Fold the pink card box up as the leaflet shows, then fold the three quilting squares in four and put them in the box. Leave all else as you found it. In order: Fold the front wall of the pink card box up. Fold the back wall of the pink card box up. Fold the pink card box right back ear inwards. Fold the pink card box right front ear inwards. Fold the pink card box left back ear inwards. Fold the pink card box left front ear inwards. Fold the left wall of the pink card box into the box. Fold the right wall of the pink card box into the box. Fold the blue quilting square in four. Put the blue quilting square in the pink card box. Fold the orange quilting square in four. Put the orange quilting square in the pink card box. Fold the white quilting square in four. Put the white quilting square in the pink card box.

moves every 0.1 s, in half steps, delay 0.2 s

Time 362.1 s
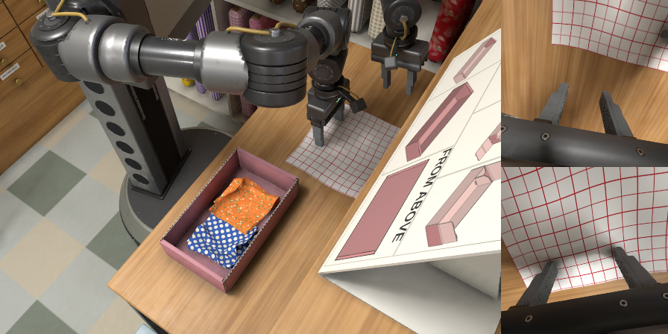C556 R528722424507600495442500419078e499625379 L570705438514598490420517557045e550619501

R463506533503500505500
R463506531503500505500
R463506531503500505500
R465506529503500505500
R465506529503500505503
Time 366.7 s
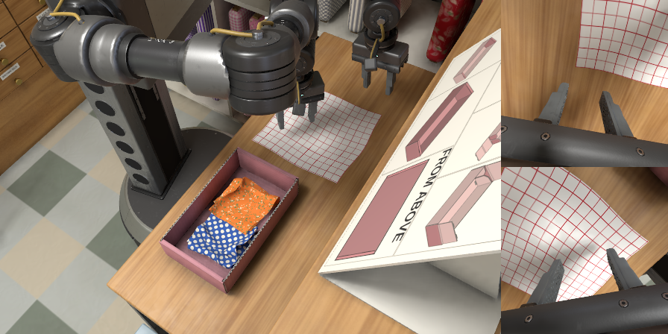C556 R510711420500600501401500488059e493617367 L557707440509599494419511558045e550617501

R498496473500538500500 L466506509503500505500e497490495
R498496473500538502497 L466506509503500505500e495482495
R498496473500536500500e488486486 L467504507503500505500e495484495
R500496474498536500500e487474490 L467504507503500505500e499494496
R500496476498534500500e489480490 L467504507503500505500
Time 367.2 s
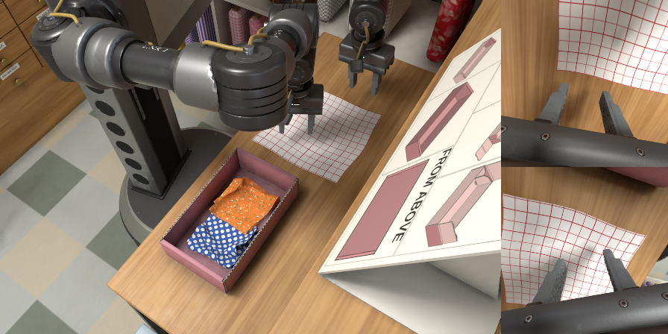C556 R509710414500600501401500517053e490617361 L549708442506600496419507558045e549615500

R499498478500534502495e488490484 L469504507503500505500
R497498479500532500500 L471504506501500504500
R499498480500528500500 L473504506501500504500
R499498482500524500500 L475504506501500504500
R498498484500522500500 L477504507504500503500
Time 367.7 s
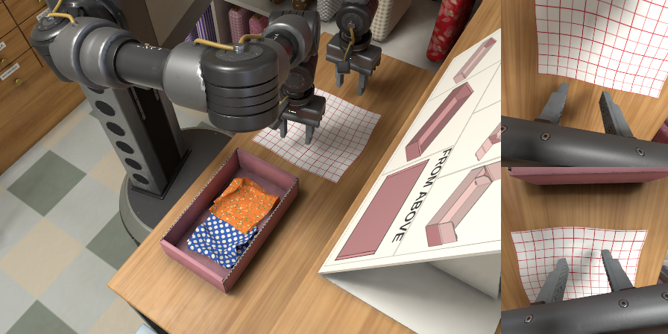C556 R509710408500600500410500543048e487614358 L542709443503600498419503558045e549616500

R498498486500520500500 L481502505504500503500
R498498490500516500497 L484502502502500502500
R499498494500510500500
L496500501
hold
